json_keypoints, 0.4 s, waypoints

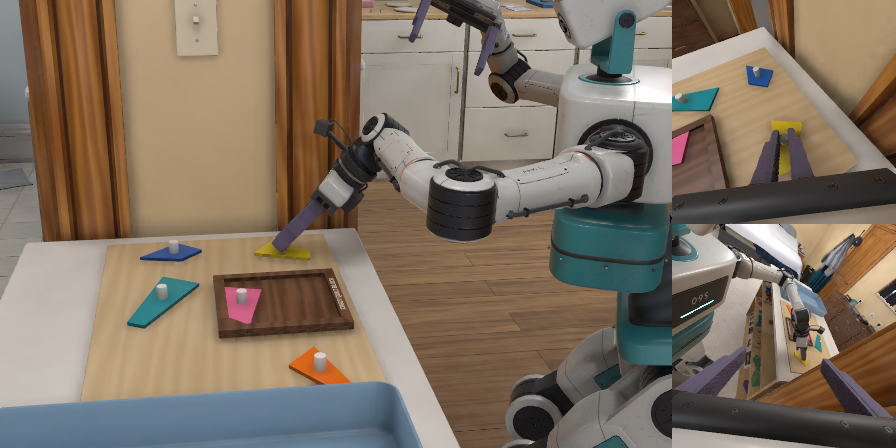R 366 -91 1134, 6 85 -52, 88 20 43, 128. L 574 252 854, 66 6 -75, 9 -100 -1, 14. Base. Camera 79 1603 1427, 27 -90 -35, -96 -29 1
{"right": {"points": [358.7, -192.8, 1196.7, 300.8, -105.7, 1102.1, 430.9, -75.6, 1166.0]}, "left": {"points": [494.7, 244.2, 943.8, 575.6, 234.6, 854.0, 572.7, 268.5, 854.2]}, "base": [0.0, 0.0, 0.000]}

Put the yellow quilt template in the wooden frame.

{"right": {"points": [358.7, -192.7, 1196.7, 300.8, -105.7, 1102.1, 430.8, -75.6, 1166.0]}, "left": {"points": [482.6, 274.2, 979.2, 563.5, 275.3, 890.0, 560.8, 295.1, 890.1]}}
